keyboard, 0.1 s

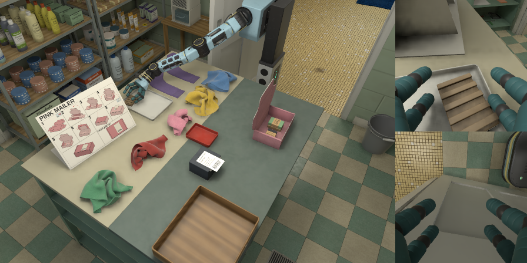R 694 1161 2432, 0 100 0, -51 0 -86, 57, tips 18 -37 131, 19 36 131, -19 37 131, -19 -37 131. L -390 1188 1402, -65 45 -61, -69 0 73, 67, tips 19 42 131, 19 -42 131, -19 -42 131, -19 42 131. Base. Camera 1233, 1 73 69, 100 -1 0

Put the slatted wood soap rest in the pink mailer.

L> d2 f1
